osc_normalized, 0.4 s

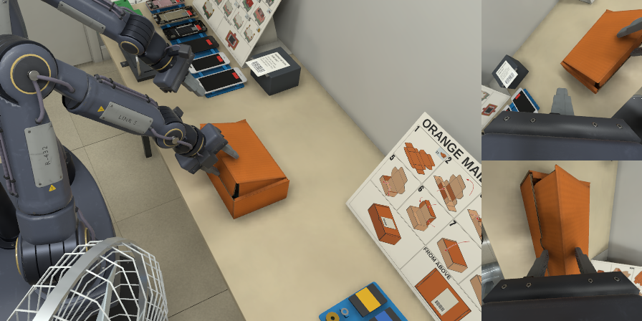R 466 -67 108, 60 0 -80, 80 0 60, 52. L 488 129 170, 57 -20 -79, -71 -60 -36, 0. Base. Camera 149 -735 977, 31 57 -76, 90 -44 3

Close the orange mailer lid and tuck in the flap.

[-0.061, 0.000, -0.027, -0.001, 0.101, 0.001, 0.06, 0.236, -0.111, -0.022, 0.257, 0.360, -0.515, 1.00, 0.000, 0.000, 0.000]
